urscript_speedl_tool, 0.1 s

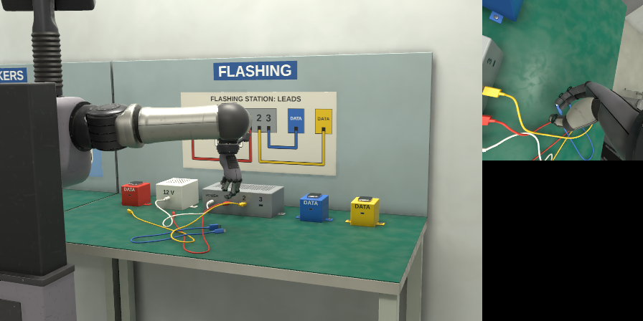R -49 342 1658, -35 82 46, 42 57 -70, 18, tips 12 24 105, 20 55 105, 6 55 106, -8 33 55. Base. Camera 452, 0 15 99, 100 2 0

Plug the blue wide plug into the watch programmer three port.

speedl(in_tool([-0.119, 0.022, 0.025, -0.61, 0.33, 0.10]), a=5)
rq_move(196)
set_thumb([0.000, 0.000, 0.000])
set_index([0.000, 0.000, 0.000])
set_middle([0.000, 0.000, 0.000])
set_ring([0.000, 0.000, 0.000])
set_base([0.000, 0.000, 0.00])
